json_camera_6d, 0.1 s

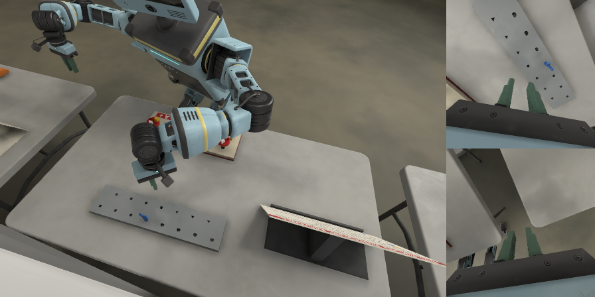R -697 -371 1013, -6 61 79, -89 -39 24, 22. L -198 112 697, -5 62 78, -91 29 -29, 27. Base. Camera 788, 6 -62 -79
{"right": {"position": [-0.697, -0.371, 1.013], "rotation": [-0.453, 0.687, -0.567, -0.889, -0.392, 0.236], "gripper": 0.022}, "left": {"position": [-0.198, 0.112, 0.697], "rotation": [0.412, 0.724, -0.553, -0.910, 0.294, -0.292], "gripper": 0.027}, "base": [0.000, 0.000, 0.000]}

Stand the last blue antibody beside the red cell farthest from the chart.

{"right": {"position": [-0.697, -0.371, 1.013], "rotation": [-0.453, 0.687, -0.567, -0.889, -0.392, 0.236], "gripper": 0.022}, "left": {"position": [-0.220, 0.134, 0.693], "rotation": [0.620, 0.628, -0.471, -0.783, 0.456, -0.423], "gripper": 0.027}, "base": [0.000, 0.000, 0.000]}
